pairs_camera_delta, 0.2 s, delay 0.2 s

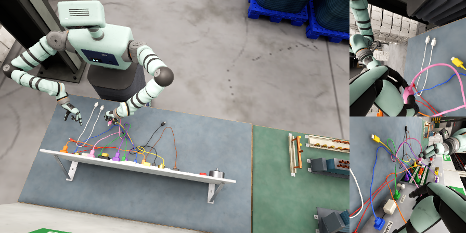R -591 30 1125, -25 88 40, 96 29 -5, 60, tips 13 -10 103, 13 88 104, 6 37 62. L -386 38 1156, -28 72 63, 89 44 -10, 6, tips 15 -27 91, 15 -53 91, 5 -38 52. Base. Camera 1290, 6 -35 -93

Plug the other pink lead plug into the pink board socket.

R: position x=+0 y=+0 z=-1 rotation rx=-0.6 ry=-0.1 rz=+0.0 grip=-1 thumb thumb_x=+1 thumb_y=+1 thumb_z=+1 index index_x=+0 index_y=+1 index_z=-1 middle middle_x=+0 middle_y=+0 middle_z=+0 | L: position x=+33 y=+0 z=-6 rotation rx=+0.4 ry=-0.6 rz=-2.1 grip=-6 thumb thumb_x=+2 thumb_y=-21 thumb_z=-12 index index_x=+4 index_y=+20 index_z=-14 middle middle_x=+0 middle_y=+0 middle_z=+0 | base forward=+0 left=+0 turn_left=+0.0
